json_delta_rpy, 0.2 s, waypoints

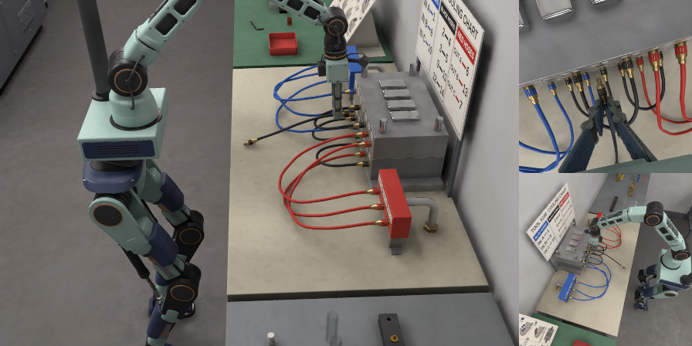R 618 36 138, 7 -1 -100, 0 -100 1, 9. Base. Camera 384 -1483 1095, 0 79 -61, 100 -2 -3

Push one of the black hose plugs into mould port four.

{"arm": {"position": {"x": 5.5, "y": -4.7, "z": 0.0}, "rotation": {"roll": -0.5, "pitch": -0.1, "yaw": 0.0}, "grip": 0.00}}
